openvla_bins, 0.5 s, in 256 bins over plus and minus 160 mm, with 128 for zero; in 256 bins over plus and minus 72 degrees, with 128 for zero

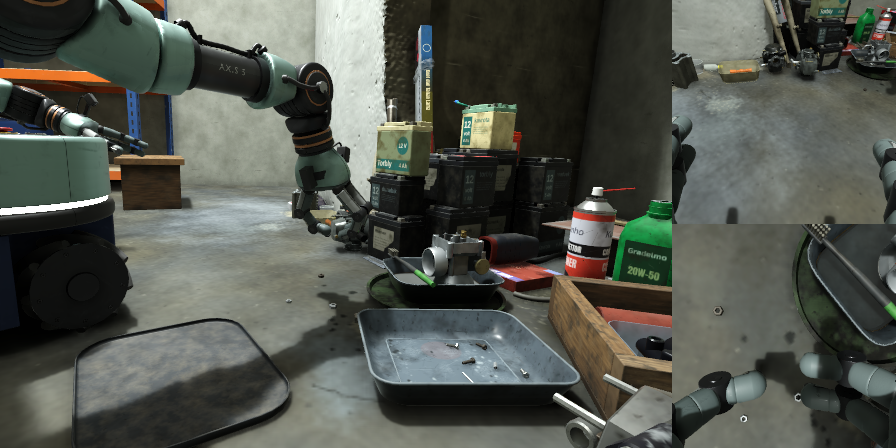R 2 20 661, 22 89 40, 86 1 -51, 21, tips 0 -20 129, 12 18 131, -12 18 131. L -494 -180 960, 90 39 18, 11 19 -98, 126, tips 0 75 145, 12 -74 147, -12 -74 147. Camera 251, 3 -98 -20

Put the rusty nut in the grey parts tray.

95 144 182 129 123 127 43 128 128 128 128 128 128 128 128 128 128 128 128 128 128 128 255 128 128 128 128 128 128 128 128 128
